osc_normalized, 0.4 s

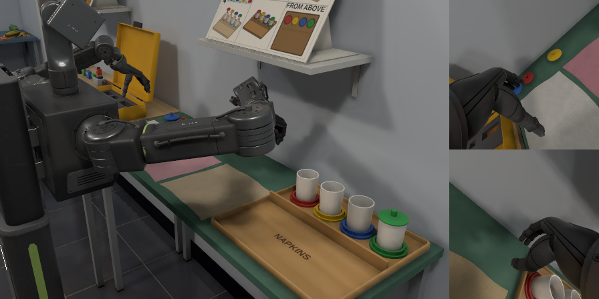R 584 -164 132, 0 0 -100, 100 -1 0, 35, tips 13 15 104, 20 63 106, 5 63 105, -8 34 55, -18 33 50. L 415 403 183, 0 0 -100, -100 0 0, 81, tips 13 10 103, 18 -89 104, 3 -90 105, -11 -90 102, -24 -88 86. Base. Camera -231 -1052 645, 54 74 -41, 81 -59 0

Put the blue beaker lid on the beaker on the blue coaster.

[0.000, 0.004, 0.001, 0.000, 0.000, 0.000, 0.15, 0.000, 0.000, 0.000, 0.000, 0.000, 0.000, 0.000, 0.000, 0.000, 0.000, 0.000, 0.000, 0.000, 0.000, 0.000, 0.000, 0.005, -0.002, 0.000, 0.000, 0.000, -1.00, 0.000, 0.000, 0.000, 0.000, 0.000, 0.000, 0.000, 0.000, 0.000, 0.000, 0.000, 0.000, 0.000, 0.000, 0.000, 0.000, 0.611, -0.002]
